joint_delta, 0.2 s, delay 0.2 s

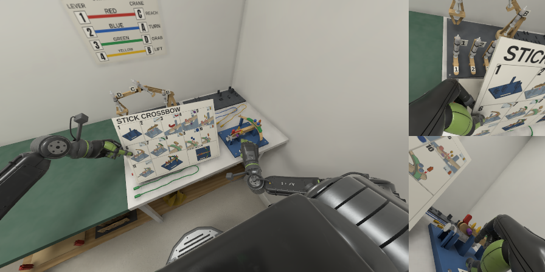R joints -11 60 -43 114 -63 -74 114, 406 -386 59, 70 -36 -62, 59 -22 78, 18, tips 15 24 124, 15 70 125, 6 43 74, -10 40 66, -21 39 59. L joints 57 46 -60 92 85 -61 64, 513 119 155, -32 -72 -61, -86 -4 50, 0, tips 15 -38 124, 17 -50 125, 6 -45 63, -10 -43 56, -22 -42 51. Torso joints 461. Base. Head -24 49. Camera 94 -33 627, 60 -27 -75, -41 -91 0

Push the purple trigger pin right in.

R500500500500500500500501t500499500i500501500m500500500r500500500l500500500 L485471486502461523528500t499484494i502513495m500500500r500500500l500500500 B500500500
